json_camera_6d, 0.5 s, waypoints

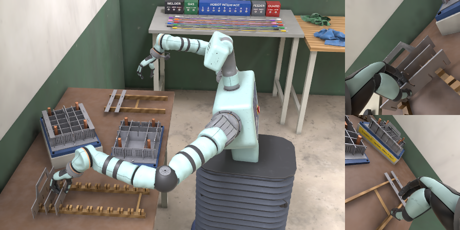R -133 -199 2117, 0 86 52, -98 11 -18, 31, tips 13 17 104, 18 61 105, 3 61 105. L -412 282 1537, -9 85 52, 100 9 3, 13, tips 12 -26 105, 18 -53 105, 4 -52 105. Base. Camera 1105, 0 -85 -52
{"right": {"position": [-0.133, -0.199, 2.117], "rotation": [0.209, 0.507, -0.836, -0.978, 0.106, -0.180], "gripper": 0.031, "thumb": [0.013, 0.017, 0.104], "index": [0.018, 0.061, 0.105], "middle": [0.003, 0.061, 0.105]}, "left": {"position": [-0.412, 0.282, 1.537], "rotation": [0.020, -0.521, 0.853, 0.996, 0.088, 0.030], "gripper": 0.013, "thumb": [0.012, -0.026, 0.105], "index": [0.018, -0.053, 0.105], "middle": [0.004, -0.052, 0.105]}, "base": [0.000, 0.000, 0.000]}

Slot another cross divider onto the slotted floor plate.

{"right": {"position": [-0.133, -0.199, 2.117], "rotation": [0.208, 0.509, -0.835, -0.978, 0.107, -0.179], "gripper": 0.031, "thumb": [0.013, 0.017, 0.104], "index": [0.018, 0.061, 0.105], "middle": [0.003, 0.060, 0.104]}, "left": {"position": [-0.412, 0.283, 1.538], "rotation": [0.021, -0.521, 0.853, 0.996, 0.088, 0.029], "gripper": 0.002, "thumb": [0.012, -0.033, 0.104], "index": [0.018, -0.049, 0.105], "middle": [0.004, -0.047, 0.105]}, "base": [0.000, -0.001, -0.001]}
